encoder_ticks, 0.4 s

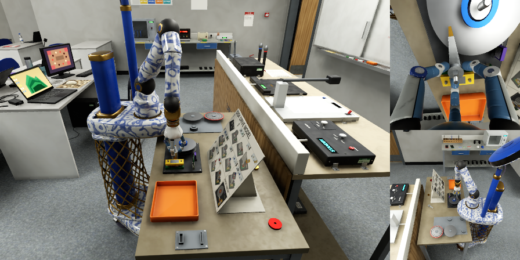R joints 21 28 -29 139 41 20 -61, 263 -222 874, 0 -1 -100, 90 -44 0, 30, tips 0 -21 146, 21 12 146, -21 12 146. Torso joints 577. Base. Camera 507 -1165 1512, -13 87 -47, 99 15 0
2287,2371,1719,3630,2520,2277,1359,30,0,-21,146,21,12,146,-21,12,146,577,0,0,2048

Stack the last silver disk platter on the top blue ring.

2215,2323,1638,3629,2444,2329,1429,37,0,-26,146,23,14,146,-23,13,146,578,0,0,2048
